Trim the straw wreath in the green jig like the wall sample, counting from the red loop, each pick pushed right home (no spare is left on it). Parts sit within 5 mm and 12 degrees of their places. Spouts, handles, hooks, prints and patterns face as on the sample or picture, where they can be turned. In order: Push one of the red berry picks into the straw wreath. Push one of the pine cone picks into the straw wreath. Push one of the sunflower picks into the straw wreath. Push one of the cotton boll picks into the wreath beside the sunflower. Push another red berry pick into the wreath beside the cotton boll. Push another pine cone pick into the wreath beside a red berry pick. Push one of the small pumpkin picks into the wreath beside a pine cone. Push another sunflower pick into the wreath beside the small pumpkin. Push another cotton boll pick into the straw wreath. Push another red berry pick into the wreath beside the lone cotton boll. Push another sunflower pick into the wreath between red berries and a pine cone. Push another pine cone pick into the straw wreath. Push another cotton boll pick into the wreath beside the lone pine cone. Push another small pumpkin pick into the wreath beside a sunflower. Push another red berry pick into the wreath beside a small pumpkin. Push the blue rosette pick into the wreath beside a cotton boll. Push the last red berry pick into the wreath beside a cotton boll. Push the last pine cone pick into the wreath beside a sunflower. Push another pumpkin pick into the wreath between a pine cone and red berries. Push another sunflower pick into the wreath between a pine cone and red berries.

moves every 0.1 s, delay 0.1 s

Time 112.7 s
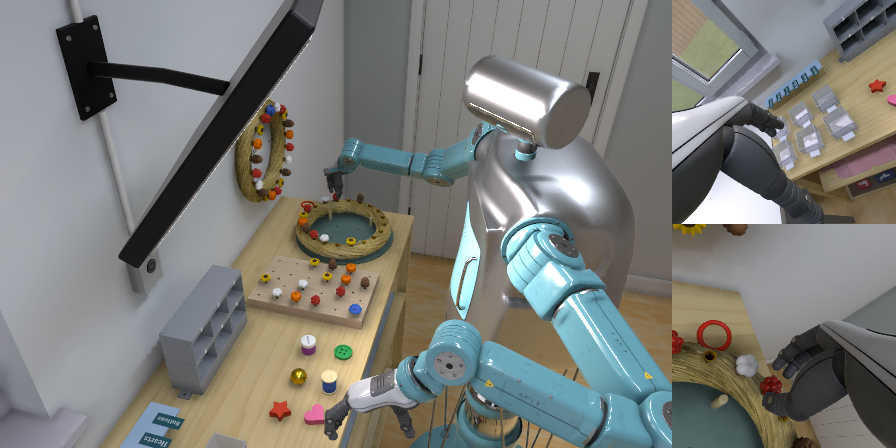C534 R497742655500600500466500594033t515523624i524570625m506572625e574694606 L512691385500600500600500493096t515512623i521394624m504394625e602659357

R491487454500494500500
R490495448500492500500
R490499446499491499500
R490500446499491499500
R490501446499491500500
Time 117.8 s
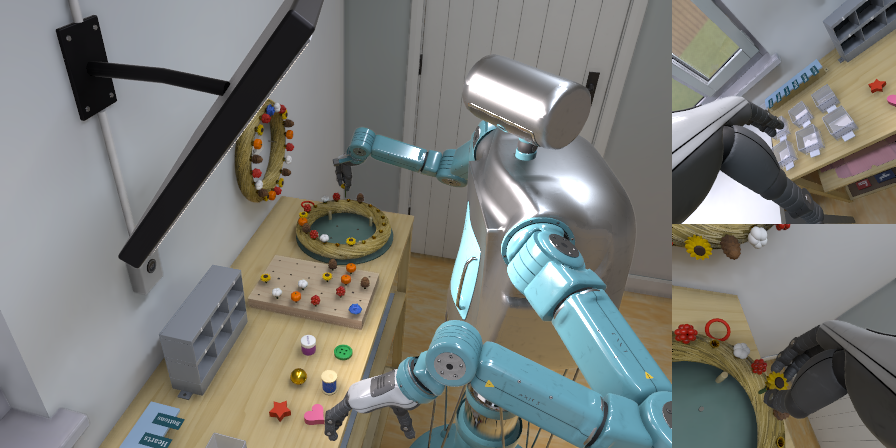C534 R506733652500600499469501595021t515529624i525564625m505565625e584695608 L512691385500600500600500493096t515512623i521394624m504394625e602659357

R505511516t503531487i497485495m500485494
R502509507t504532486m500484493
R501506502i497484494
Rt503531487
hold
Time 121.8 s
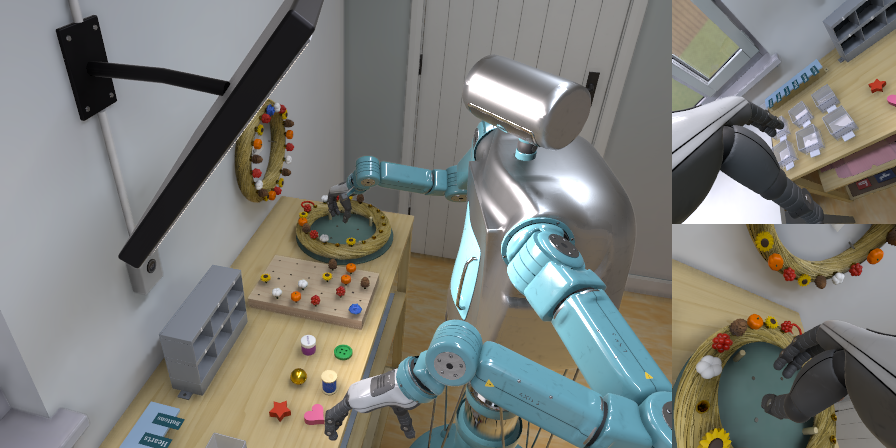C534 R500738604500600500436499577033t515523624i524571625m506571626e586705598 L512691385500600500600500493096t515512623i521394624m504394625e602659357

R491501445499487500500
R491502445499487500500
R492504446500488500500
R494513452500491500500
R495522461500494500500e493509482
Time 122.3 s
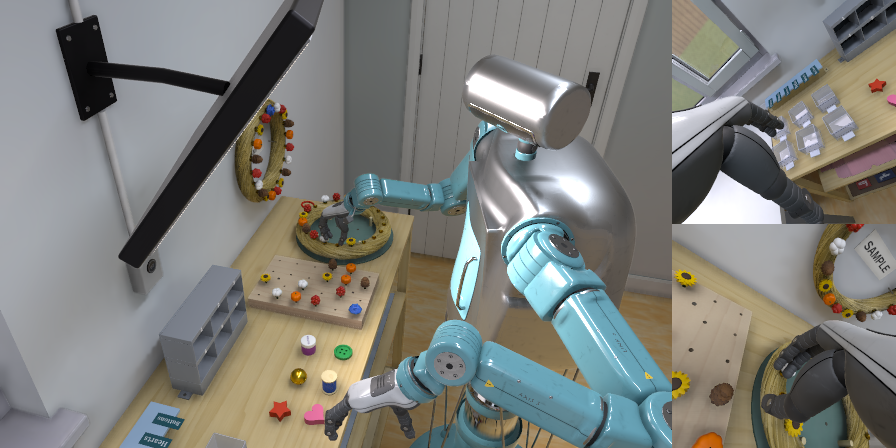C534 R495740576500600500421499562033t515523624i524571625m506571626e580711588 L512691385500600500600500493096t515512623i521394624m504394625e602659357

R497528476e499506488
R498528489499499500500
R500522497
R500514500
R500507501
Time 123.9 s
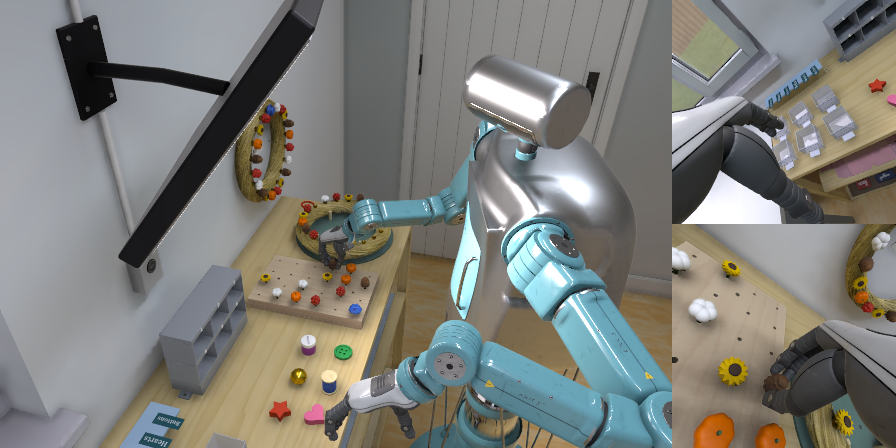C534 R494752570500600500420500560020t515527625i524562626m506563626e581713585 L512691385500600500600500493096t515512623i521394624m504394625e602659357

Rt504532487i498487494m499486493
Rt503526491i498489496m499489495
Rt502524491
R500497500t502524491i497488496m500488495
R500487500
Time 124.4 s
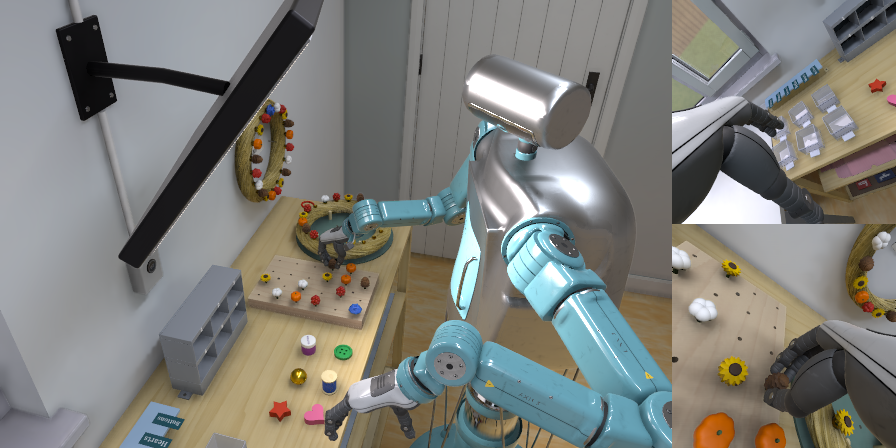C534 R495752569500600500420500560017t516530624i524562625m506562625e581713585 L512691385500600500600500493096t515512623i521394624m504394625e602659357

R501474500
R503461503500502500500
R507455508500505499500
R516464522500508499500t502526490i498487495
R527479534500511500500t503529489i498485495m500486494
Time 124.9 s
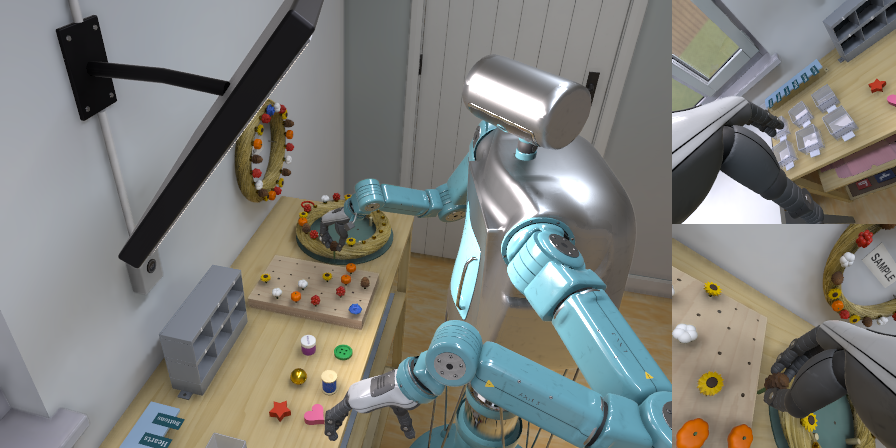C534 R498734574500600500424500565017t516530624i524562625m506562625e579711588 L512691385500600500600500493096t515512623i521394624m504394625e602659357

R534491543500512500500t503532487i497483494m500484493e532491522
R536497545500512499500t503533486e536489522
R535500545501512499500m499484492e538488518
R535501544501512500500
R535500545501512500500
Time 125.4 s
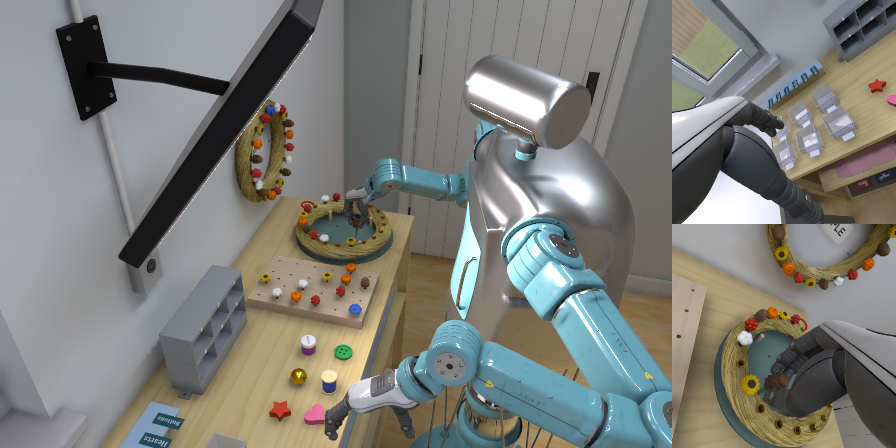C534 R516732597500600500440500580017t516530624i524562625m507562625e598706597 L512691385500600500600500493096t515512623i521394624m504394625e602659357

R535500545500512500500
R534500543500512500500
R531502539500511499500
R525506532501507499500
R519510524
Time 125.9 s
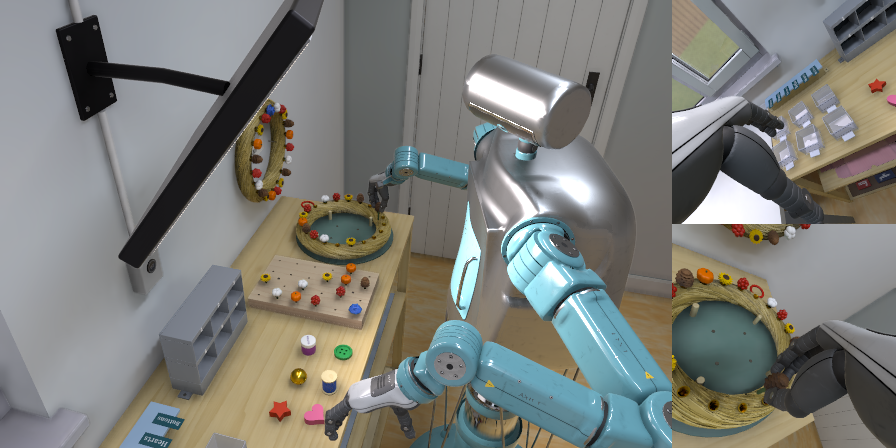C534 R533733618500600499456501590017t516530624i524562625m507562625e615701598 L512691385500600500600500493096t515512623i521394624m504394625e602659357

R511512514501501500500
R505511506
hold
R500502500
hold
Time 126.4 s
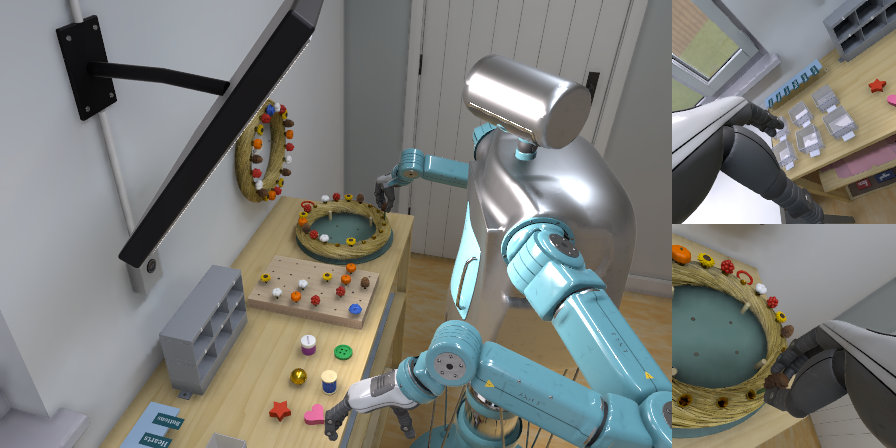C534 R536737621500600500456500590017t516530624i524562625m507562625e619701596 L512691385500600500600500493096t515512623i521394624m504394625e602659357

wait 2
R500503499501500500500e500499502
R500507498e501499501
R499510499501500500500
R500513499
R501516499
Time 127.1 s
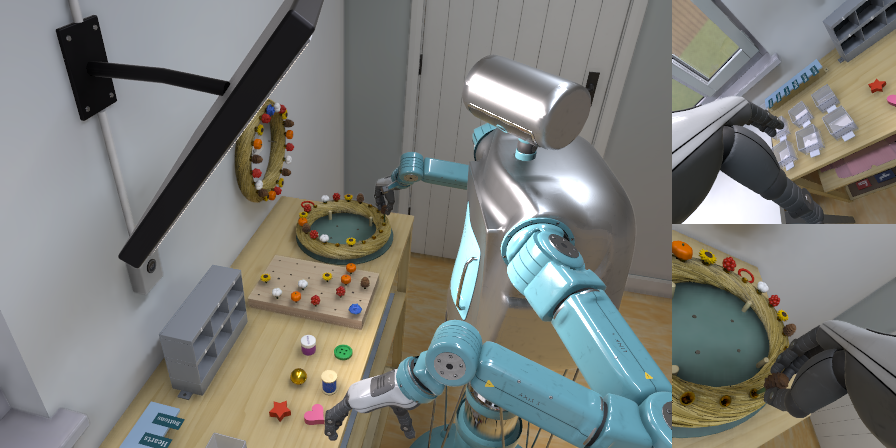C534 R535740621500600502457499590017t516530624i524562625m507562625e620701595 L512691385500600500600500493096t515512623i521394624m504394625e602659357

R502518499
R503520499t504533486
R503525499
R503527499
R503527499
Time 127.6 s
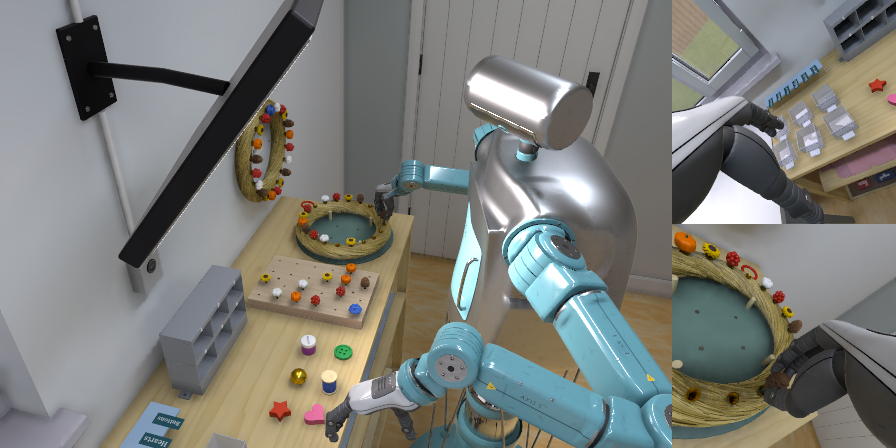C534 R535745621499600503456497590017t516530624i524562625m507562624e620703593 L512691385500600500600500493096t515512623i521394624m504394625e602659357

R504526499
R504524499
R504521499
hold
hold
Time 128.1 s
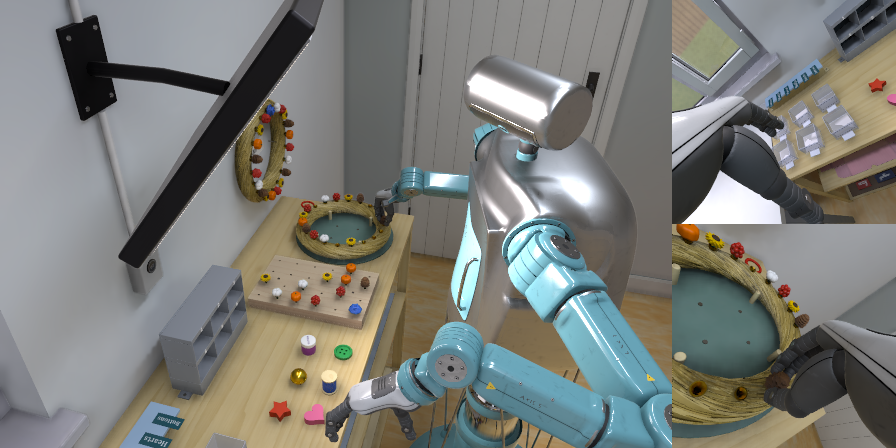C534 R535749621498600503456496590017t516530624i524562625m507562624e621704592 L512691384500600500600500493096t515512623i521394624m504394625e602659357

R502510499t502525491i498487496m499488496
R500503500t501509498i499496499m499496499
R500501500t500499500i500501500m500500499
R500501500t500499500m500501500
R500500500t500499500i500502500m501502500
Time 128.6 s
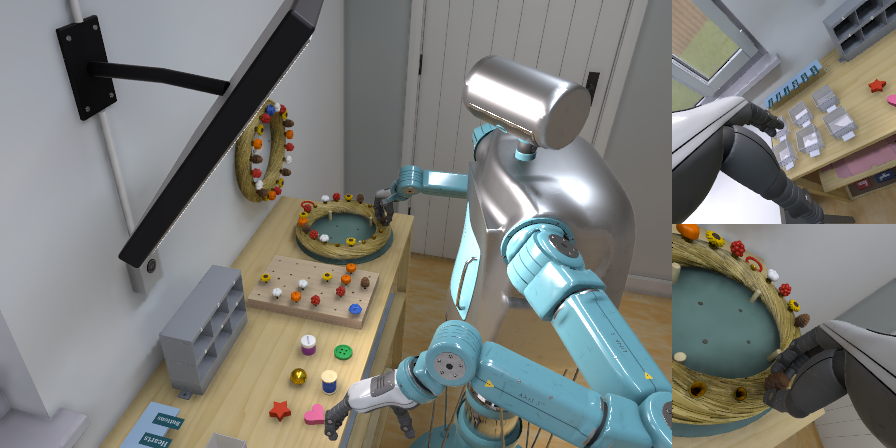C534 R535749621500600502456498590021t516528624i524564626m507564624e620704592 L512691385500600500600500493096t515512623i521394624m504394625e602659357

R500497500t500498500i500502500m500502500
R500487499t500495500i500506500m500506500e499495506
R499476498t500495500i500506500m500507500e498493510
R491467490500498500500t500497500m500504501
R482465479500494500500
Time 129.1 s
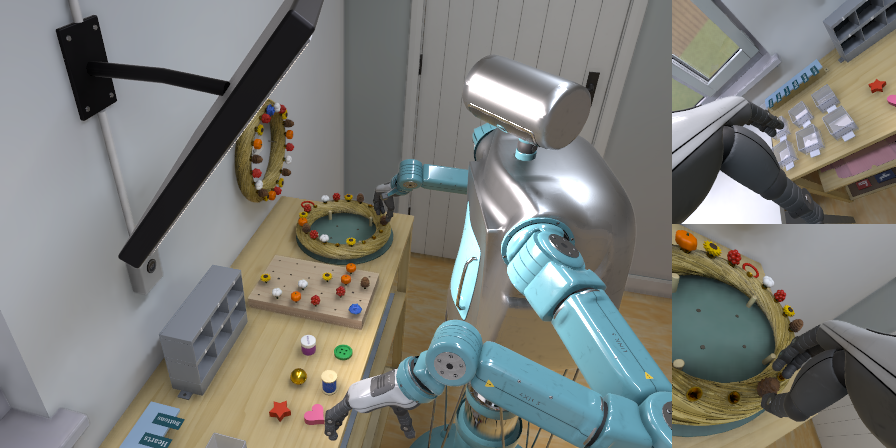C534 R534740619500600502456498590033t515523624i524570626m507571625e618702595 L512691385500600500600500493096t515512623i521394624m504394625e602659357

R473475468500489499500
R468488461500485499500
R464496458499482500500
R464499457499482500500
R464500457499482500500
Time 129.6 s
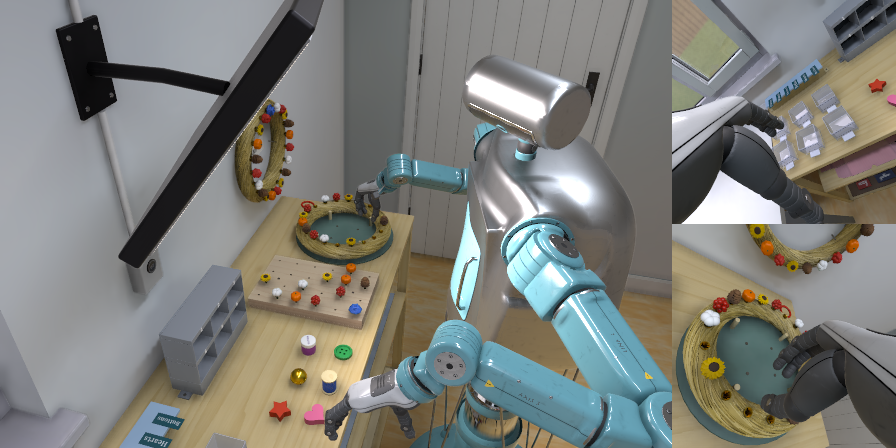C534 R518733599500600502434499575033t515523624i524571626m507570625e602704599 L512691385500600500600500493096t515512623i521394624m504394625e602659357

R463500457499482500500
R463500457499482500500
R464500457499482500500
R464500457499482501500
R464500456499481501500e464502487
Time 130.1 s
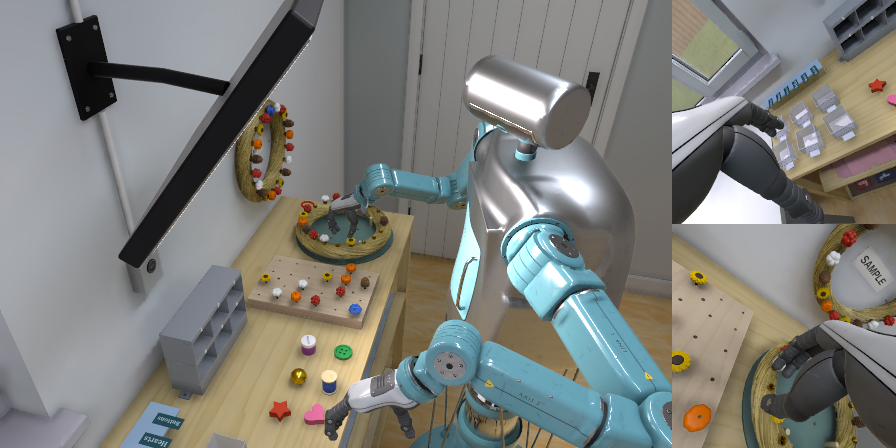C534 R498733577500600501413500550033t515523624i524571626m507570625e583708594 L512691385500600500600500493096t515512623i521394624m504394625e602659357

R464500456499481500500
R464501457499482500500
R464504458499483500500
R466509460499483500500
R472522467499487501500
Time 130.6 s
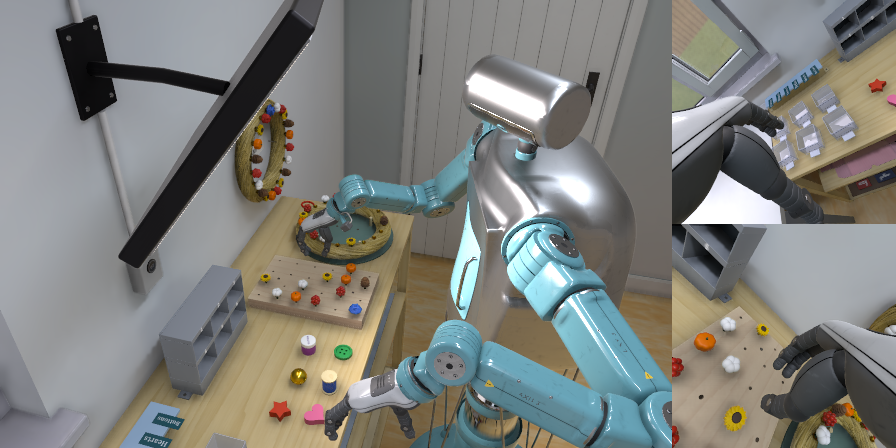C534 R480735554501600500402501519033t515523624i524571626m507570625e564708584 L512691385500600500600500493096t515512623i521394624m504394625e602659357

R480533476499492501500
R490536487500496501500
R496532496
R500523500
R500514500
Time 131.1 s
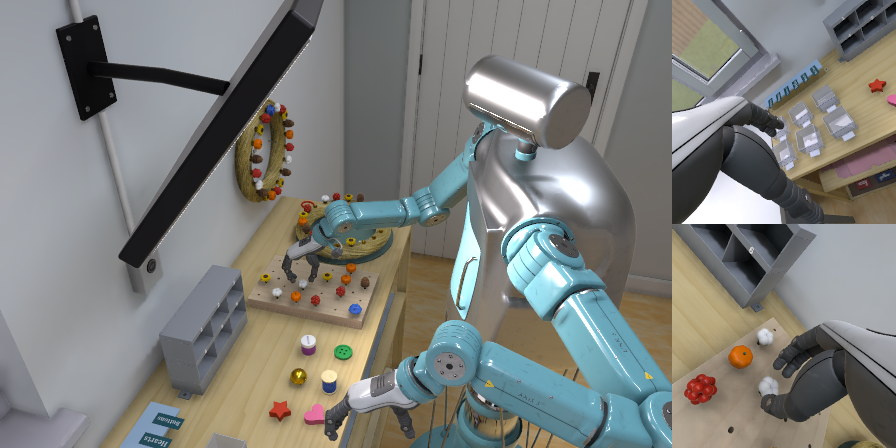C534 R474750548500600500401500511033t515523624i524571626m507570625e563711578 L512691385500600500600500493096t515512623i521394624m504394625e602659357

R501507500
hold
R500500501
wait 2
Rt500505500i500494500m499495500
hold
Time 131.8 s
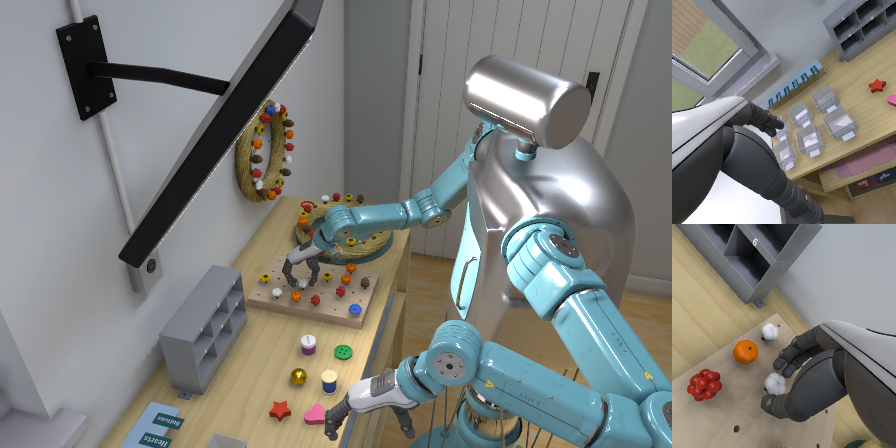C534 R474752548500600500401500511033t515523624i524571626m507570625e563711578 L512691385500600500600500493096t515512623i521394624m504394625e602659357

Rt500505500i500494500m500494500
Rt500504500i500494500m500495500
Rt500499500i500494500m500494500
Rt500506499i499496499m500497499
Rt501520494i498492497m500492496
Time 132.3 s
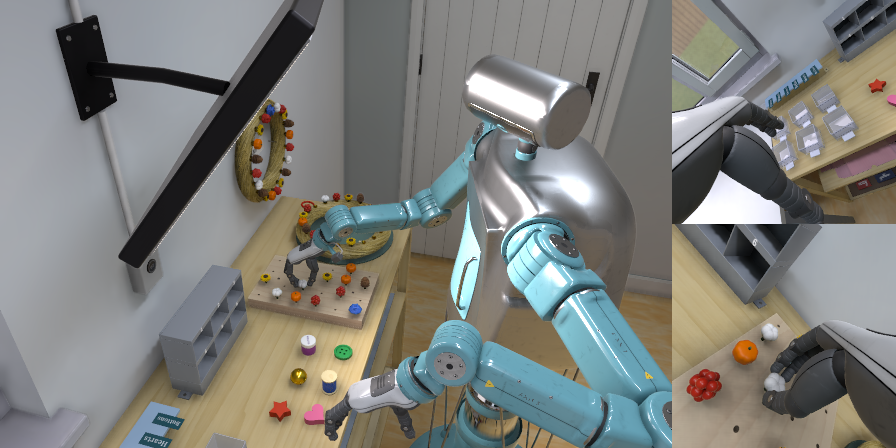C534 R474752548500600500401500511022t515526625i525562626m506563626e563711578 L512691385500600500600500493096t515512623i521394624m504394625e602659357

Rt503533487i497487494m499488493
Rt504535485i497484493m499485492
R500497500i497483494m499484493
R500486500i497482493
R500473501
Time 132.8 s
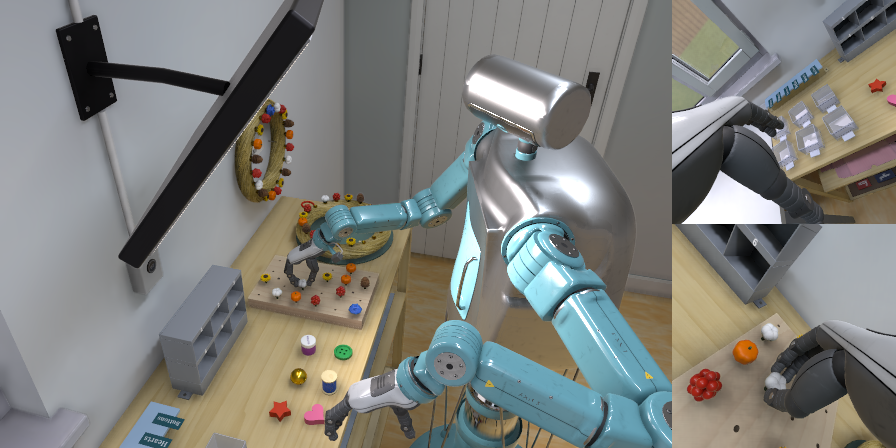C534 R474751548500600500401500511018t516530624i524563625m506563625e563711578 L512691385500600500600500493096t515512623i521394624m504394625e602659357

R504461506500501500500t503532486m500483492
R509453512500503499500e495490515
R517457524500505499500
R525468535500507500500
R532482543500508500500
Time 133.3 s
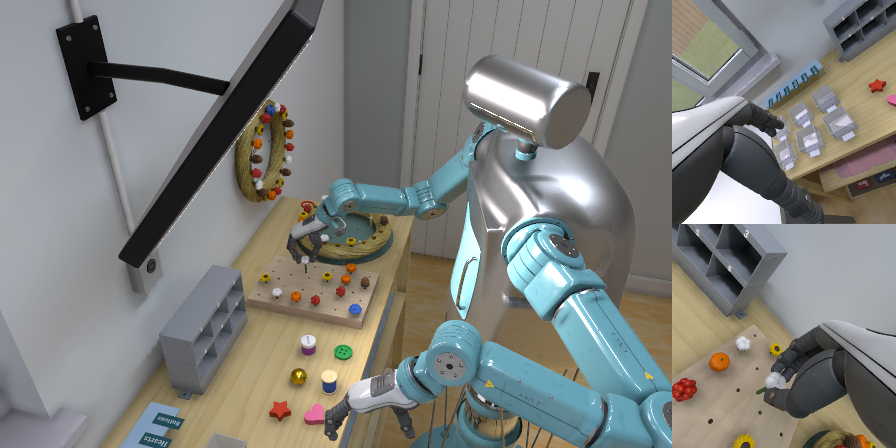C534 R479731555500600500401500517018t516530624i524563625m507563625e565707587 L512691385500600500600500493096t515512623i521394624m504394625e602659357

R534492546500508500500
R534498547500508499500
R534500547500508499500
R534500547500508499500
R535500547500508500500
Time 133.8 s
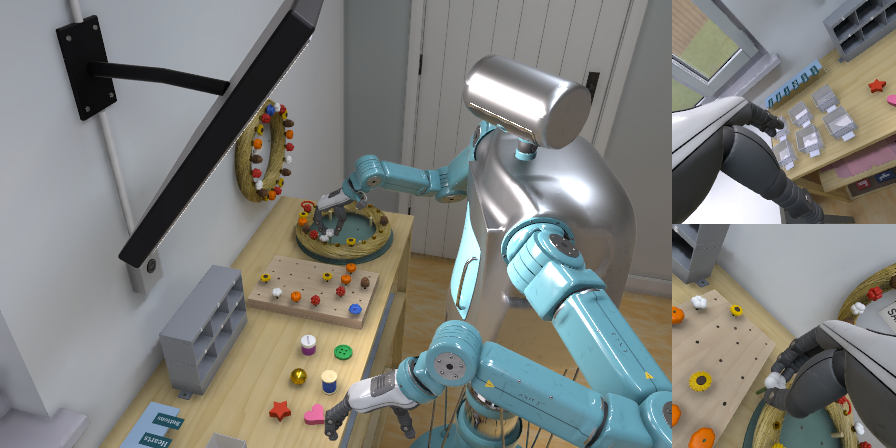C534 R497727579500600500405500531018t516530624i524563625m507563625e586702602 L512691385500600500600500493096t515512623i521394624m504394625e602659357

R535500547500508500500
R534500547501508500500
R534500547501509499500
R534500547500509499500
R534501547500508500500
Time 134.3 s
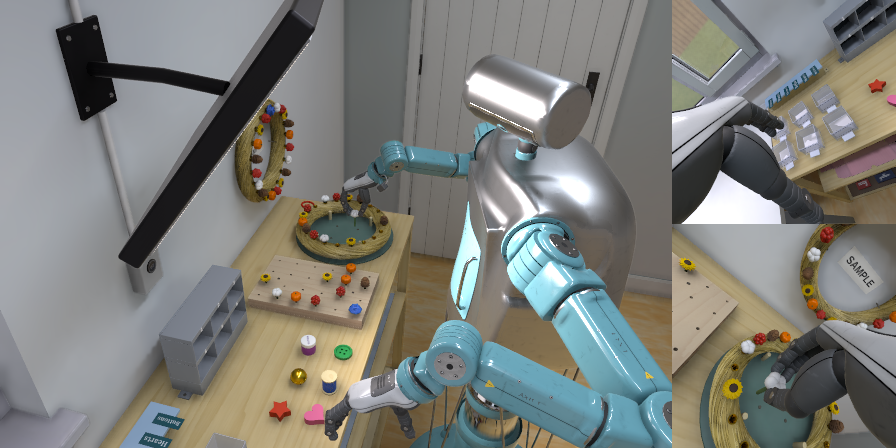C534 R515727604500600500411500545018t516530624i524563625m507563625e609694607 L512691385500600500600500493096t515512623i521394624m504394625e602659357

R534502547501508500500
R533505546501507499500
R530509542500506499500
R524515533500504500500
R517518523501502500500
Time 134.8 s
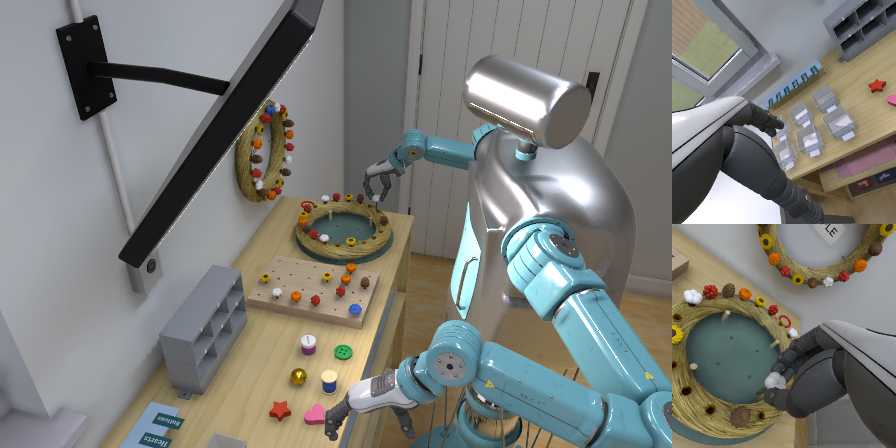C534 R532730627500600499417501555018t516530624i524563625m507563625e624692602 L512691385500600500600500493096t515512623i521394624m504394625e602659357

R509516512501501500500
R504512505
R501507501
hold
hold
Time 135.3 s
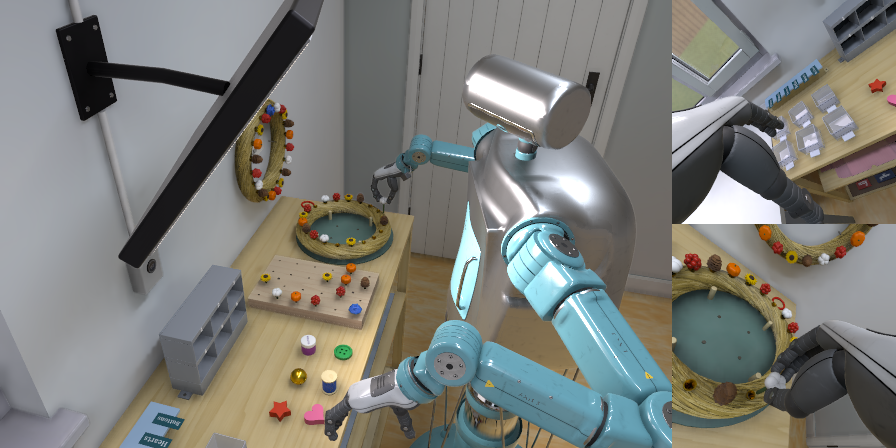C534 R536736632500600500417500556018t516530624i524563625m507563625e626693600 L512691385500600500600500493096t515512623i521394624m504394625e602659357

hold
R499503499
R499507499
R499510499
R500512500
R502516500
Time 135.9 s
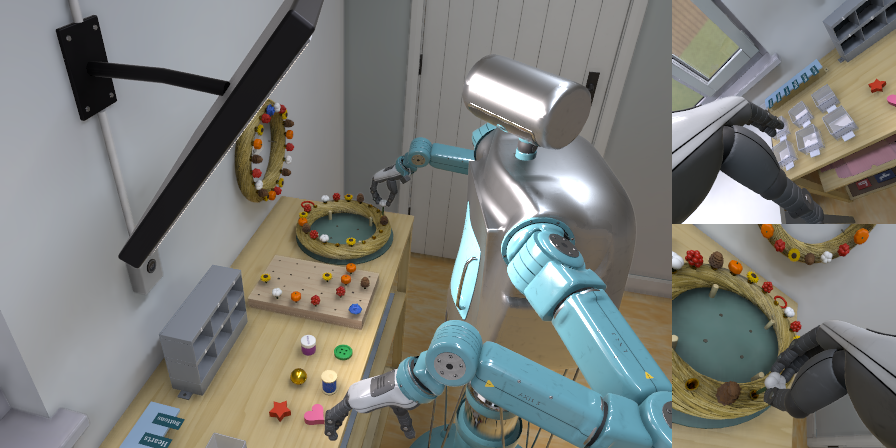C534 R535739631500600500417500556018t516530624i524563625m507563625e626694599 L512691385500600500600500493096t515512623i521394624m504394625e602659357

R503518499
R503519499
R503525499
R504528500
R504529500
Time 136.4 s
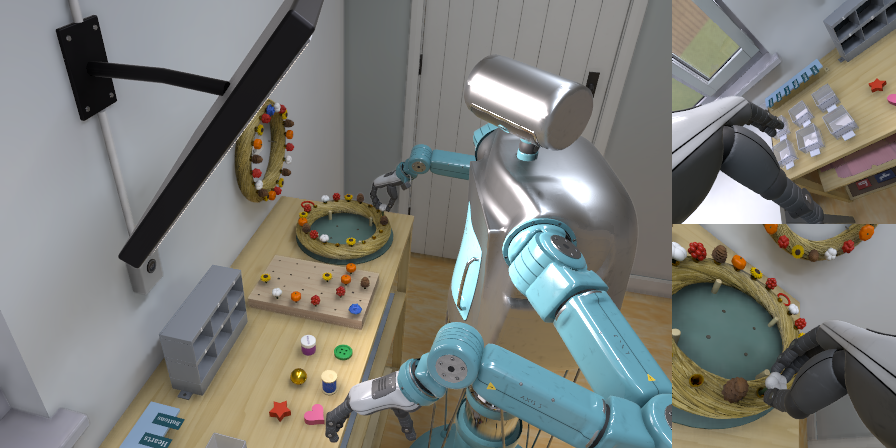C534 R535744631498600501417498556018t516529624i523562625m507562624e626696597 L512691384500600500600500493096t515512623i521394624m504394625e602659357

R505527500
R505526499
hold
hold
hold
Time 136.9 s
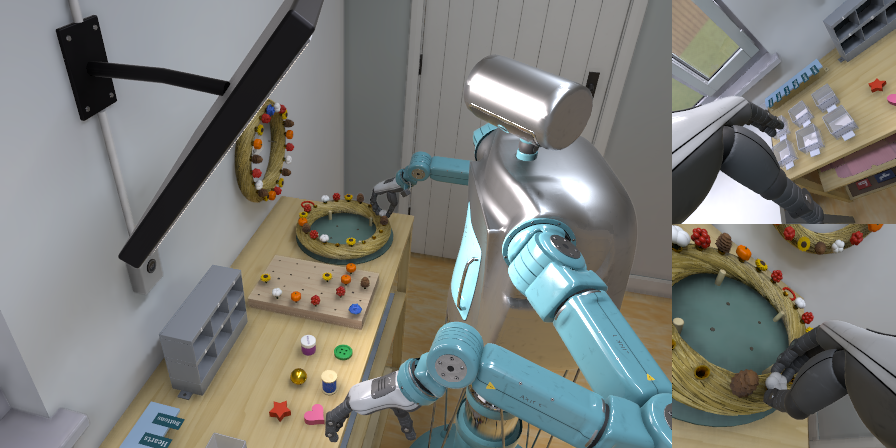C534 R535749631498600501417498556018t516529624i523562625m507562624e625697596 L512691385500600500600500493096t515512623i521394624m504394625e602659357

R502509500t501518495i499491498m499492498
R499502500t500501500i500499500m500499500
R499501500t500499500i500501500m500501500
R499501499t500499500i500502500
R500500499t500499500i500503500m500502500
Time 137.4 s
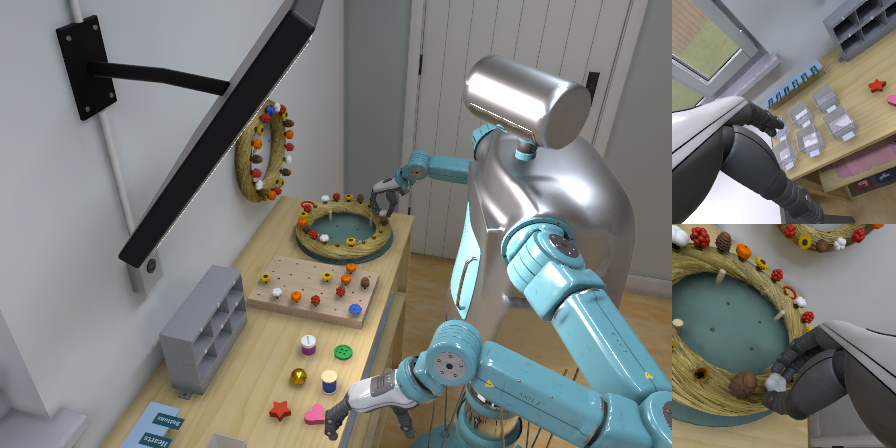C534 R535748631500600500417500556022t515526624i524563625m507564624e625697597 L512691385500600500600500493096t515512623i521394624m504394625e602659357

R500497500t500499500i500503500m500503500
R500487500t500496500i500505500m500506500e502493506
R499477497t500497500i500505500m500506500
R494473485500499500500t500498500m500504501
R488473471500498500500
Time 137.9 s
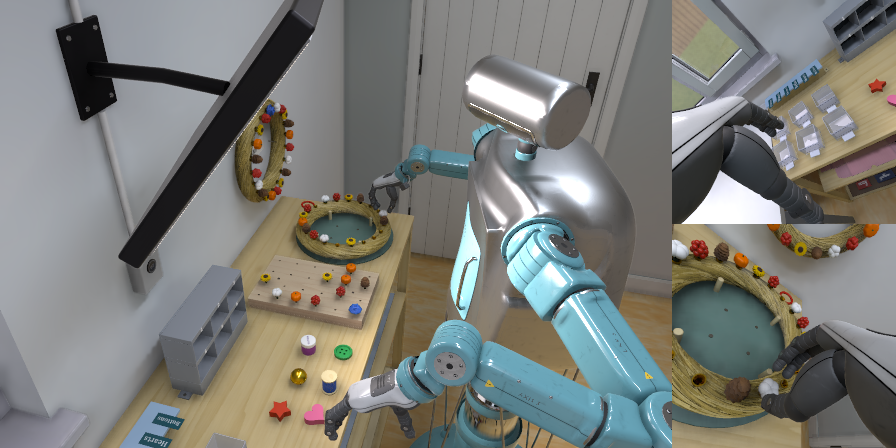C534 R534741628500600500417500556032t515523624i524570625m507570625e625695599 L512691385500600500600500493096t515512623i521394624m504394625e602659357

R483482460500497500500
R480492453500495500500
R479498450500494500500
R479500450500494500500
R479500450499494500500
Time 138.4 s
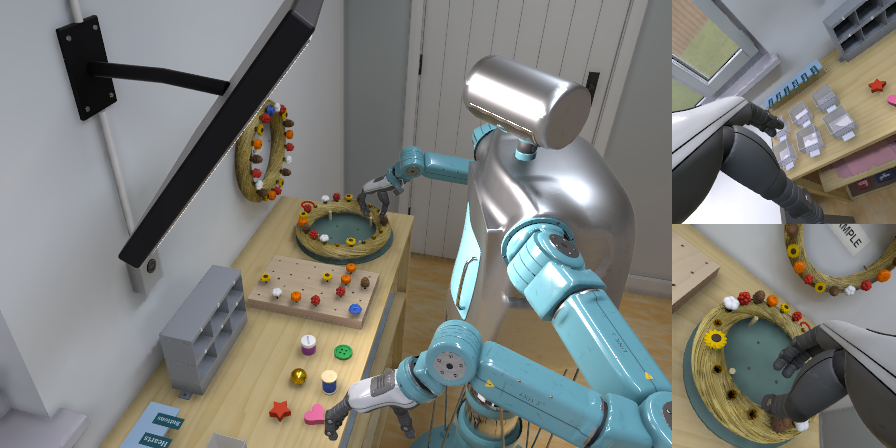C534 R524736605500600501413500549033t515523624i524570625m507571625e617699599 L512691385500600500600500493096t515512623i521394624m504394625e602659357

R479500450499494500500
R479500450499495500500
R479501450500495500500
R480504451500494500500
R481508453499494500500
